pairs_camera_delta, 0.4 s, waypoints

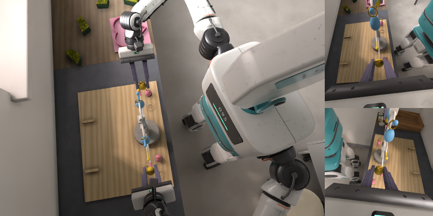R -82 -93 919, 10 81 58, -99 16 -5, 31. L -45 232 829, -12 -29 95, 98 -20 6, 31. Base. Camera 1915, 0 -27 -96

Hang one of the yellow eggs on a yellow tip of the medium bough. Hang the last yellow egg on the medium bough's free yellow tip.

R: position x=-15 y=+16 z=-12 rotation rx=+0.0 ry=-0.1 rz=-0.5 grip=-3 | L: position x=-3 y=-25 z=-2 rotation rx=+0.5 ry=+0.7 rz=+2.4 grip=-3
